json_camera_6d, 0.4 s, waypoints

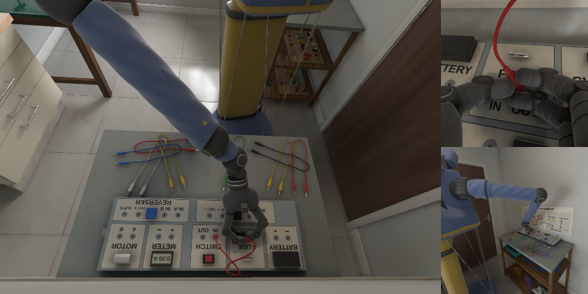R 81 290 701, 15 97 19, -99 15 1, 0, tips 0 -11 159, 15 10 161, -15 3 158. Base. Camera 793, 8 -51 -86
{"arm": {"position": [0.081, 0.290, 0.701], "rotation": [0.023, 0.189, -0.982, -0.988, 0.152, 0.006], "gripper": 0.000, "thumb": [0.000, -0.011, 0.159], "index": [0.015, 0.010, 0.161], "middle": [-0.015, 0.003, 0.158]}, "base": [0.000, 0.000, 0.000]}

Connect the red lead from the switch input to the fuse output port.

{"arm": {"position": [0.080, 0.290, 0.704], "rotation": [0.020, 0.193, -0.981, -0.989, 0.148, 0.009], "gripper": 0.000, "thumb": [0.000, -0.004, 0.155], "index": [0.015, 0.003, 0.157], "middle": [-0.015, 0.003, 0.158]}, "base": [0.000, 0.000, 0.000]}
